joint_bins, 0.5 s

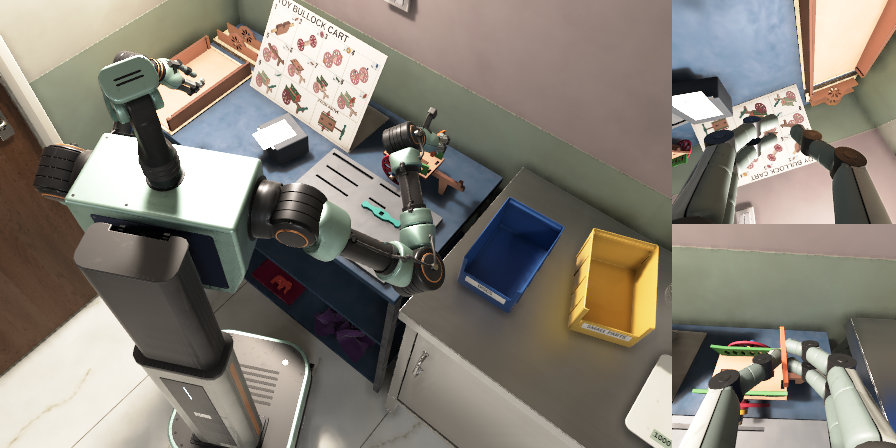R joints 4 49 116 17 -75 131, 567 -484 216, 68 -37 -63, -41 -91 8, 0, tips 0 -9 145, 12 8 146, -12 8 146. L joints 24 13 110 31 -88 -130, 631 219 237, 66 -31 -68, 66 69 32, 13, tips 0 16 146, 12 -14 147, -12 -15 147. Torso joints 749. Base. Camera -515 -432 1367, 55 11 -83, 21 -98 0

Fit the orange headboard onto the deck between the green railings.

126 114 120 115 131 138 0 128 128 128 128 128 128 128 128 128 128 128 128 128 128 128 27 128 128 128 128 128 128 128 128 128 128 128 128 128
